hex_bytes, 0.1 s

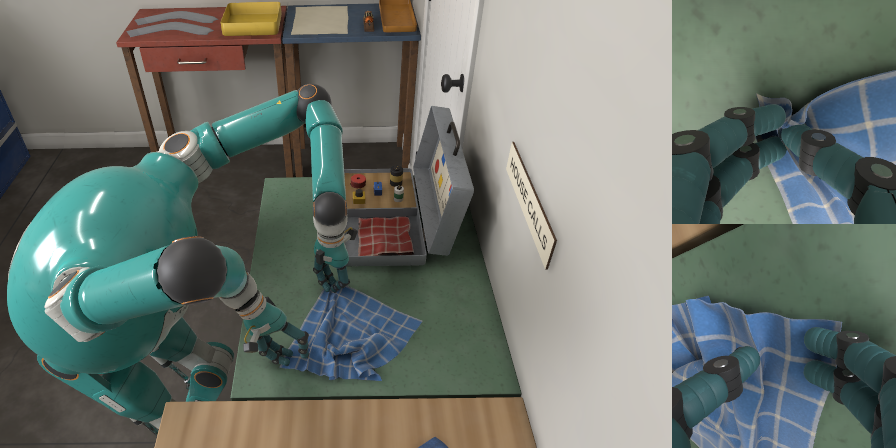R -111 989 719, 47 87 -11, -86 49 18, 27, tips 0 -24 146, 12 21 146, -12 20 146. L -31 996 921, 0 100 -1, 71 0 -71, 0, tips 0 7 146, 12 -7 146, -12 -5 147. Base. Camera 1014, -1 66 75, 100 2 0

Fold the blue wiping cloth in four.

8038177FC789805808B92800800800800800800800800800800800800800800800FF7800800800800800800800800800800800800
